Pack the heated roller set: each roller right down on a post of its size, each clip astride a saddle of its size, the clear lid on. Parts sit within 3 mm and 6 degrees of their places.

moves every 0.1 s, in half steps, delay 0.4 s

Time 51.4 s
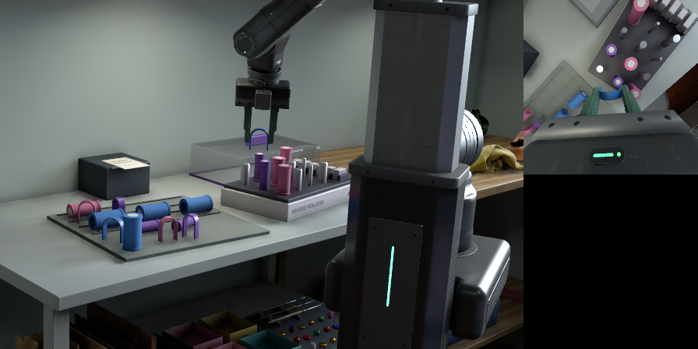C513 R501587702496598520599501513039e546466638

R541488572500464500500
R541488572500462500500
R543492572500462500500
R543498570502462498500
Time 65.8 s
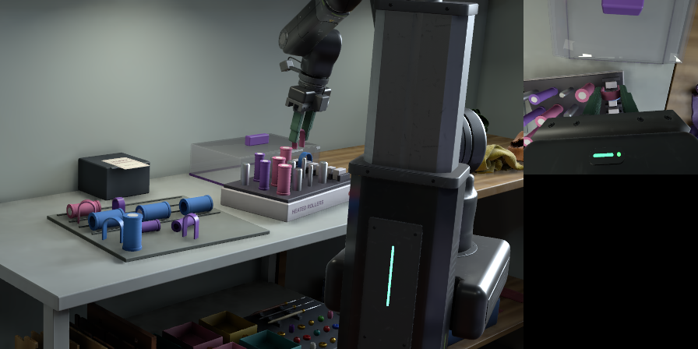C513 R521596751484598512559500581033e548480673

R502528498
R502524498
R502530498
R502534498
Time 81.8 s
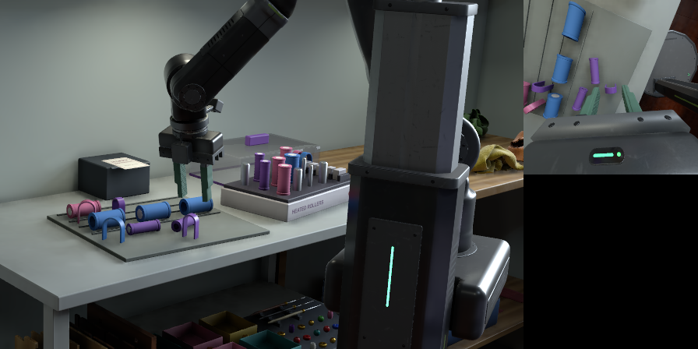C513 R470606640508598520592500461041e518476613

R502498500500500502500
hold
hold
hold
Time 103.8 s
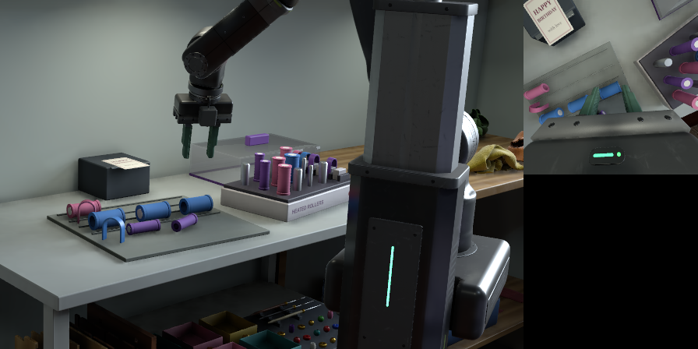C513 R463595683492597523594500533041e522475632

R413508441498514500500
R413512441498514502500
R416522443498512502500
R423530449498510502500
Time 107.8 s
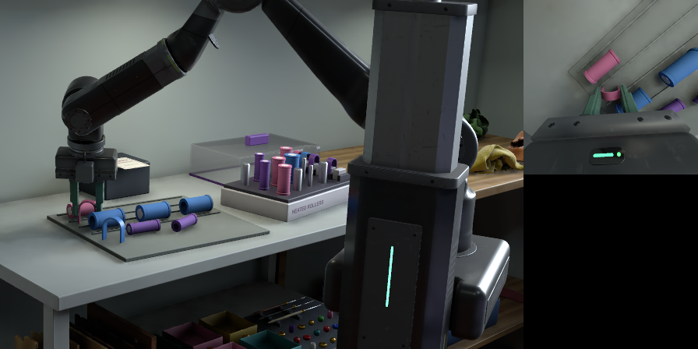C513 R418619653498598521599500510033e489504620

R581464560500484500500
R583466560500484500500
R585468561500484500500
R585468563500484498500
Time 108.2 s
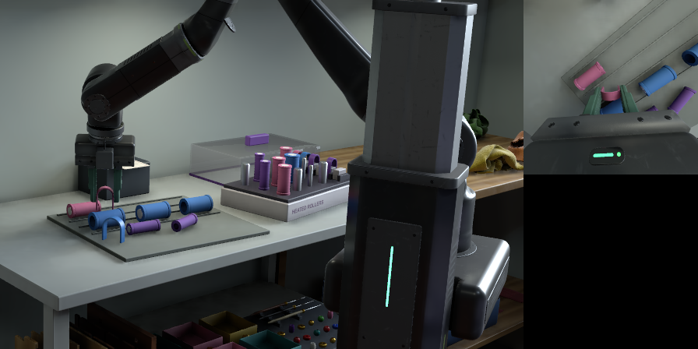C513 R430611662496598520598500519033e498494625

R585468563500484498500
R583468560500484500500
R583468560502484500500
R583468560502484500500
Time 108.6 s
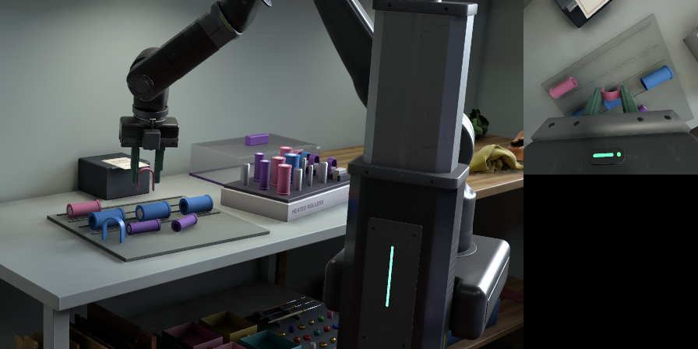C513 R448604675494598519595500531033e511483632

R583468560500484498500
R583468560500484498500
R583470560500484500500
R585470561500482500500
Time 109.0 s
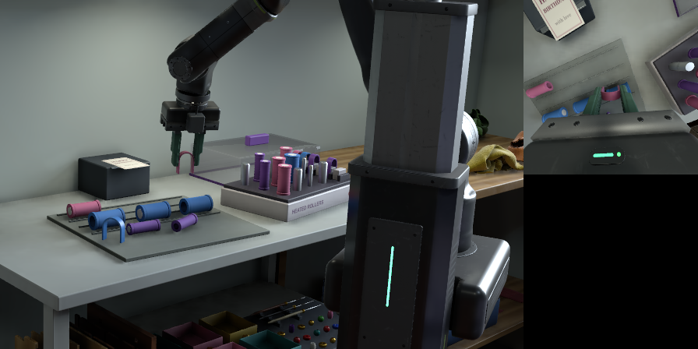C513 R466597689491598519590501543033e524475638

R583468560500482498500
R583468560500484498500
R583470560500484500500
R583468560502484500500
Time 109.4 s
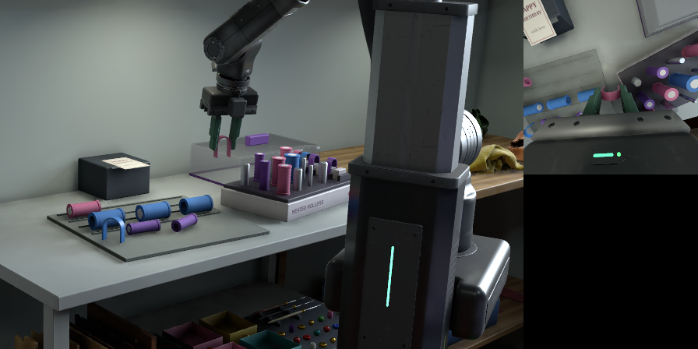C513 R484591702488598517584501554033e536470642

R583468560502484498500
R584468558500484498500
R584472558500482500500
R583478560500482500500
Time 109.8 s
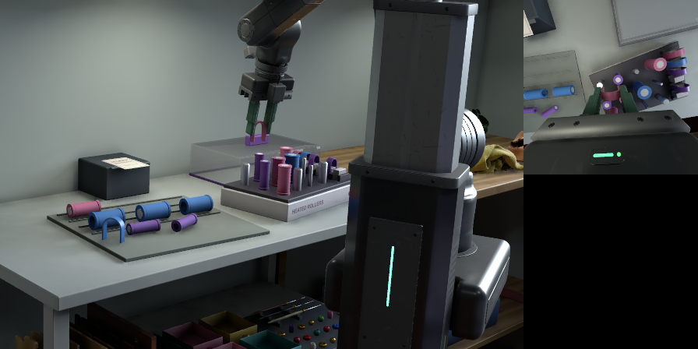C513 R503584716486598515577501564033e547467646

R585494561500484498500
R582514558500484498500
R565544545500486500500
R547568532502492500500
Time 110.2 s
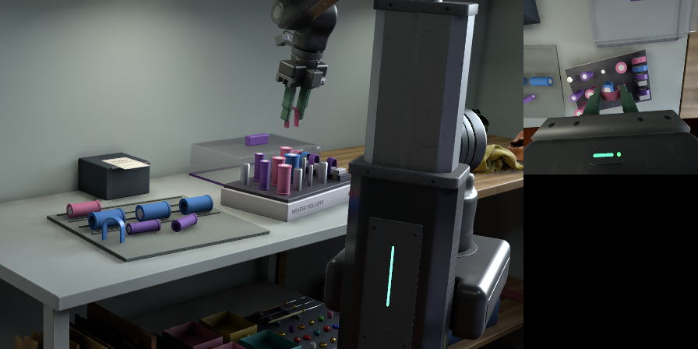C513 R521578729484598513567501574033e555467650

R526566516502496498500
R510550504
R502532498
R501520496
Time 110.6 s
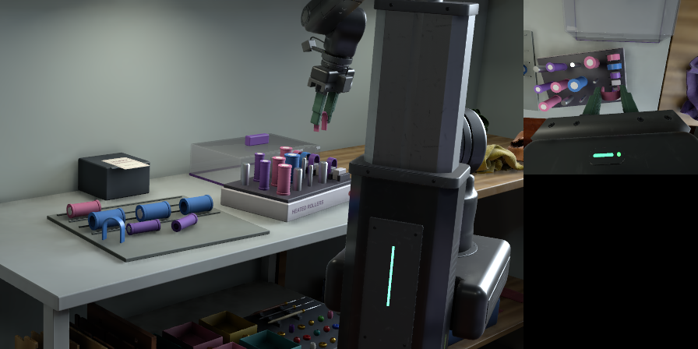C513 R535587740483598512560501580033e557471662

R501508496
hold
hold
hold
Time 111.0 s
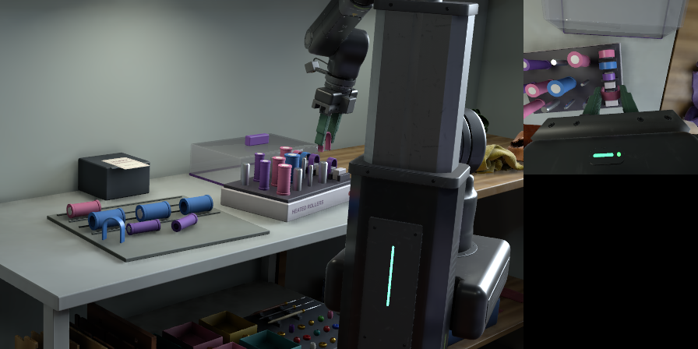C513 R536596741484598512559500581033e556474667

hold
hold
R501498496
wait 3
R500510498500498502500
R500524498
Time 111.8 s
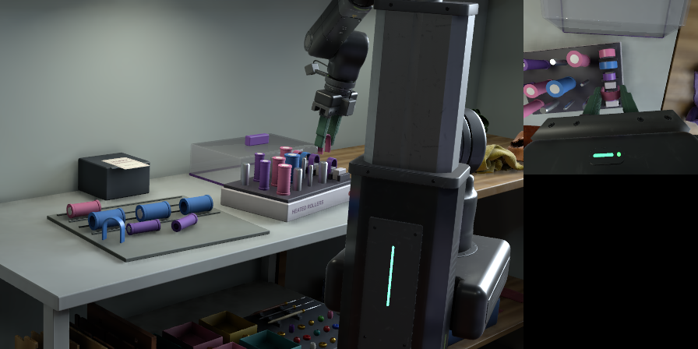C513 R536596740484598512559500580033e556474667

R500532498
R500532498
R503530496
R502528498
R500524498
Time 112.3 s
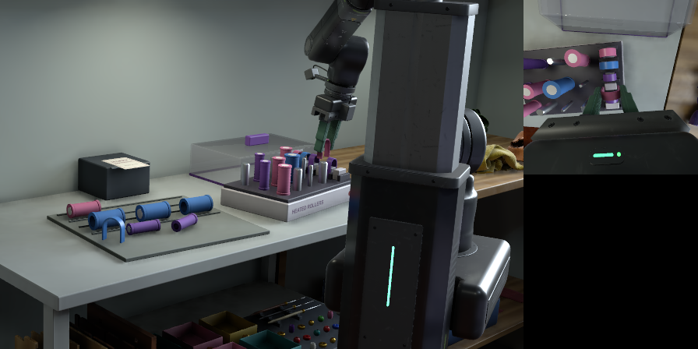C513 R536601740483598512559500581033e555476669

R502530498
R502534498500500500500
R502534498
R502524498
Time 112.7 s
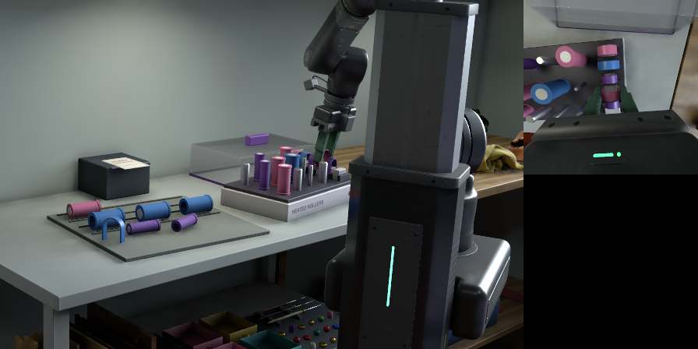C513 R536605740483598512559500581033e554478672

hold
hold
R502508498
R502502498498500500510
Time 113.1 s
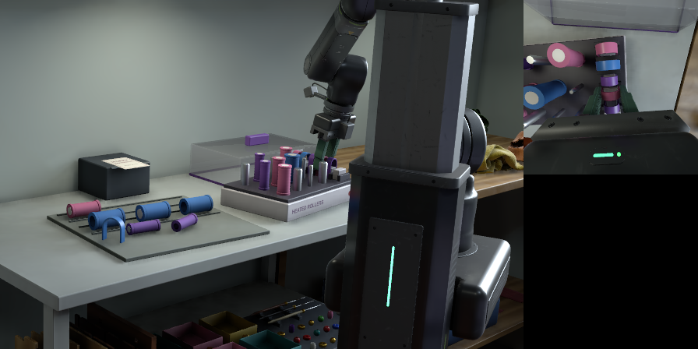C513 R536609740482598513559500581033e553480675

R502500498
hold
hold
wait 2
R499468496
